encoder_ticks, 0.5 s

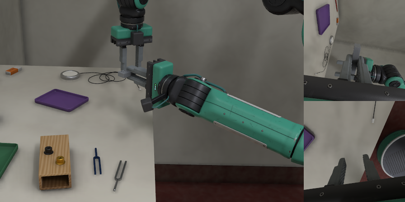R joints 7 124 -39 120 111 -49 116, 351 -570 110, 1 1 -100, -95 31 -1, 36. L joints 49 -18 -72 70 -84 17 -143, 459 -452 150, 0 -100 0, -1 0 100, 12. Torso joints 560. Camera 1257 374 584, -66 -63 -41, -70 72 3
2129,3460,1600,3411,3309,1492,3364,36,2607,1849,1226,2846,1094,2239,419,12,560

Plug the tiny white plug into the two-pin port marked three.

2169,3484,1381,3417,3299,1629,3385,19,2608,1848,1226,2845,1095,2239,419,0,560
